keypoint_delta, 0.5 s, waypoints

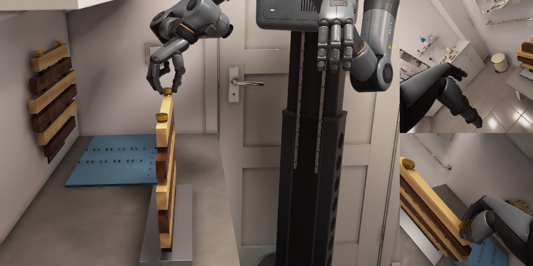R -90 272 1145, 0 100 0, -96 0 -28, 19, tips 16 29 123, 25 65 125, 6 64 124, -13 41 58. L 263 163 918, 0 100 0, 23 0 97, 96, tips 17 13 122, 29 -106 123, 6 -107 125, -18 -107 121. Camera 627, -1 33 94, 100 2 0

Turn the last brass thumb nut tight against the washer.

R500500499499501520502501484t500496500i500504500m500504500r500499502 L500500500
